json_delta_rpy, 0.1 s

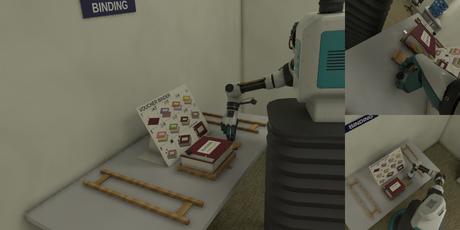R 289 -449 18, 0 0 -100, 23 97 0, 34, tips 15 23 124, 23 72 125, 6 72 125, -10 40 66, -21 39 60. Base. Camera 215 948 696, 25 -90 -36, -97 -23 -9

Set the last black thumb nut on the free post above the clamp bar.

{"arm": {"grip": 0.37}}
